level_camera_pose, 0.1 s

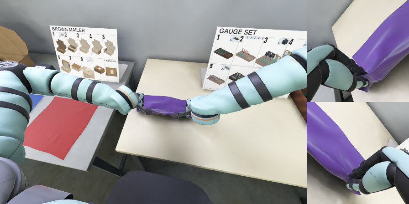R 141 471 282, 0 100 -3, 15 3 99, 0, tips 13 30 106, 18 42 105, 3 43 107. L -72 470 320, 0 100 0, -16 0 -99, 0, tips 13 -32 105, 19 -41 105, 5 -42 106. Base. Head 11 46. Camera 514, -2 80 60, 100 3 0
R535618320500600497515503599000t500500500i500500500m500500500 L482617330500600500484500401000t500500500i500500500m500500500 B500500500 E500500

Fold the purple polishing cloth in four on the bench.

R535612320500600498517502598000t505537480i497479488m501485491 L482612330499600499483499402000t505464480i495524486m499512493
